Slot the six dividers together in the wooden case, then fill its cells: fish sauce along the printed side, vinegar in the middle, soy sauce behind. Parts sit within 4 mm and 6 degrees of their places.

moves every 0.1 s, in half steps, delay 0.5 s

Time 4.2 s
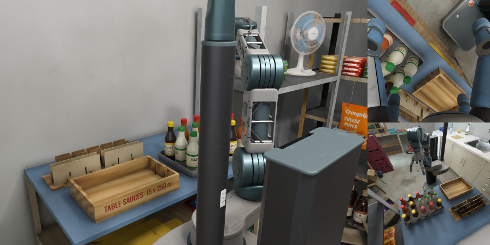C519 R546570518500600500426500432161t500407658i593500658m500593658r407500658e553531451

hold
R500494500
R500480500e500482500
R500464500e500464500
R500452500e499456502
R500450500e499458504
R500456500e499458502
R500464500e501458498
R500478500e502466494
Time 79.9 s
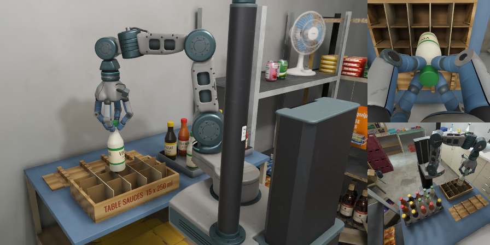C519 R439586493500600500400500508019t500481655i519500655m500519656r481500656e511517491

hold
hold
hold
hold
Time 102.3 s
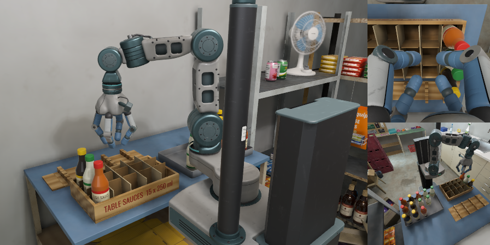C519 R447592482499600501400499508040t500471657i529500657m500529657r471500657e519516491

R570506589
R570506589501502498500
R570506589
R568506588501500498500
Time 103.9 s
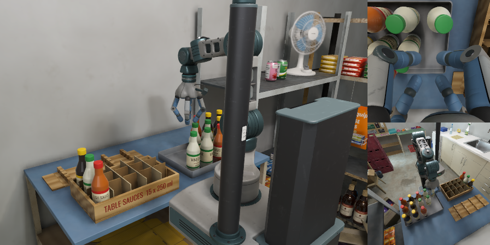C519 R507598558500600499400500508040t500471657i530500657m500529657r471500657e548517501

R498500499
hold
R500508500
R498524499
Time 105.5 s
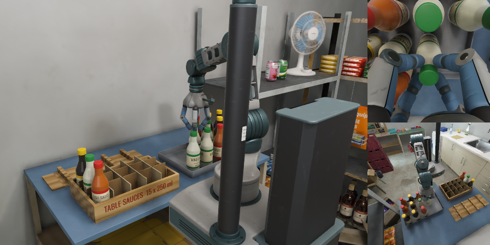C519 R514610567500600500400500508024t500479657i521500657m500522657r479500657e547518509

R501452498
R501422498
R495404495
R485402486
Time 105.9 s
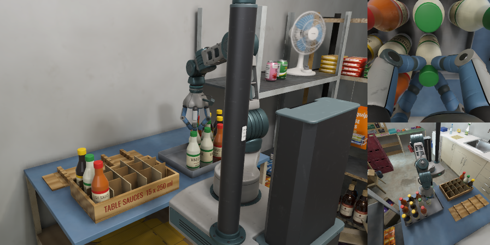C519 R514611567500600500400500508019t500481655i519500655m500519655r481500656e547518509

R468414471
R451430452
R435450433
R427468425
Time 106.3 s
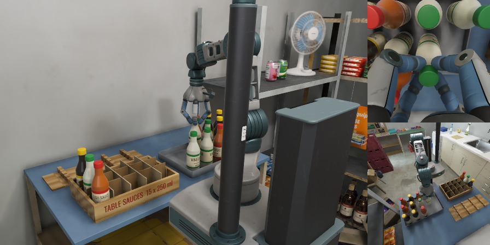C519 R514601567500600500400500508019t500481655i519500655m500519655r481500656e548518506

R423482422
R421490421
R422498420
R422502420
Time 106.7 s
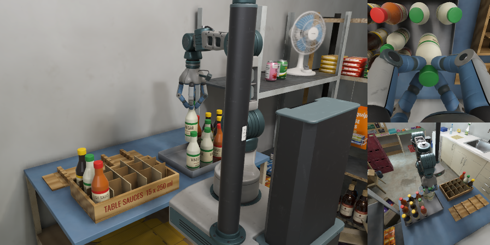C519 R508583561500600501400500508019t500481655i519500655m500519655r481500655e548517500

R422506420
R421508421e469498506
R421508421
R423508422
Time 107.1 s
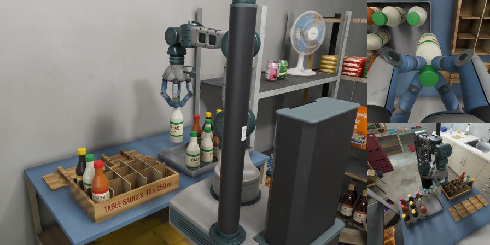C519 R492579544500600501400500508019t500481655i519500655m500519655r481500656e545516496

R421510421
R421510421
R424508420
R424508420
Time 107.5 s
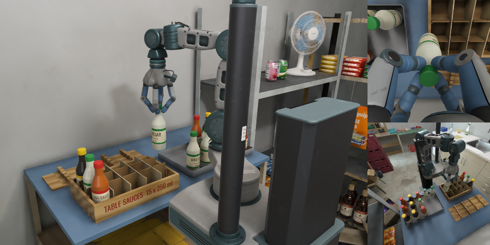C519 R475580527500600501400500508019t500481655i519500655m500519655r481500656e539516495

R425508422
R428508427
R443506442
R461504461
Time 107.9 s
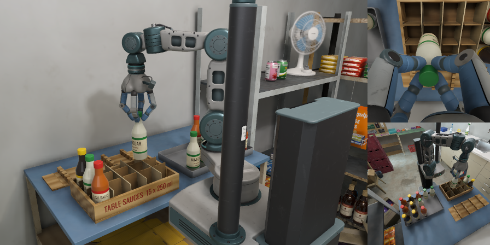C519 R458583510500600501400500508019t500481655i519500655m500519655r481500656e528516495

R480500480
R493498494
hold
hold
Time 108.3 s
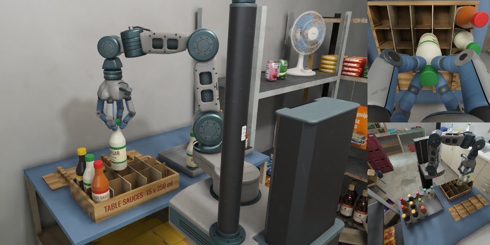C519 R442585494500600500400500508019t500481655i519500655m500519655r481500656e514517492

R502506499
R502518499
R502524501
R502526501
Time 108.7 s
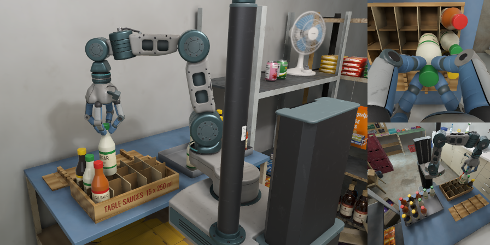C519 R436586488500600500400500508019t500481655i519500655m500519655r481500656e508517490

R502540501499500502500
R500556500
R500564500
R500564500
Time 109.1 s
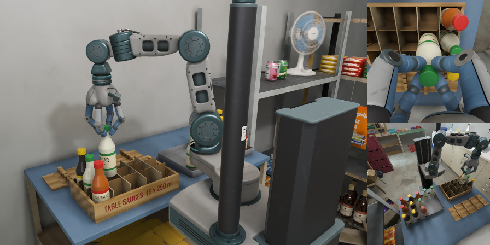C519 R436588488500600500400500508019t500481655i519500655m500519655r481500656e508517490

R502548501
R502532501t500521489i468499479m500468479r532499479
R500516500t500507496i488500494m500488494r512500494
R500506500t500499500i501500500m500501500r499500500
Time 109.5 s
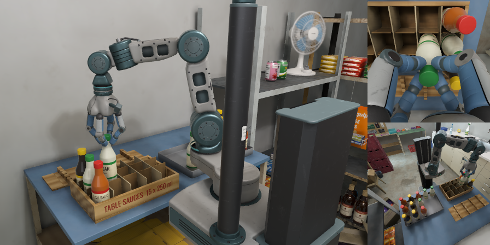C519 R436598488499600500400499508019t500481655i519500655m500519655r481500656e507518490

Rt500497500i503500500m500503500r497500500
R500502500t500495500i505500500m500505500r495500500
Rt500493500i507500500m500507500r493500500
Rt500492501i507500501m500507501r493500501
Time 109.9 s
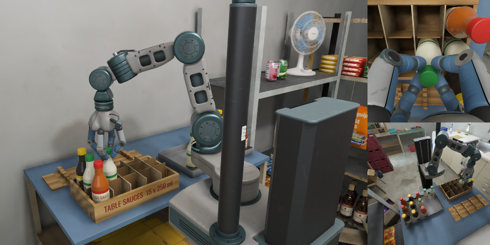C519 R436609488499600500400499508019t500481655i519500655m500519655r481500656e504519490

R502498501t500495501
R502486501t500498501
R500470500t500500501i501500501
R500444500m500501501r499500501
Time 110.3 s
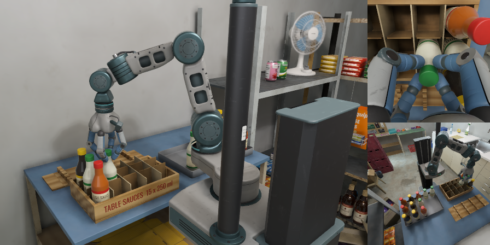C519 R436610488499600500400499508026t500477656i522500656m500522656r478500656e504519490

R503426503
R510430515
R521446530501500498500
R540472554
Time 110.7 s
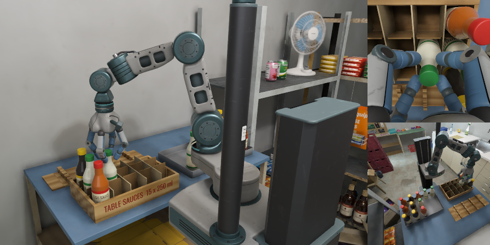C519 R436609488499600500400499508039t500470657i529500657m500529657r471500657e505519490

R554494570
R563504583
R564504585
R564506585
